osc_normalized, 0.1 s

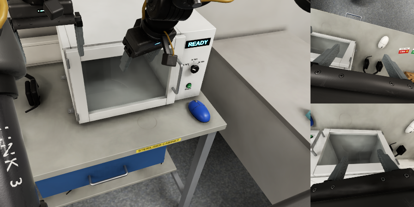R 589 18 1080, 41 13 -90, -30 95 0, 75. L 594 216 1131, 0 0 -100, 0 100 0, 110. Camera 73 207 1450, 66 -32 -68, -37 -93 8

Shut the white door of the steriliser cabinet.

[0.000, 0.000, 0.000, 0.000, 0.000, 0.000, -0.36, 0.000, 0.000, 0.000, 0.000, 0.000, 0.000, -1.00]
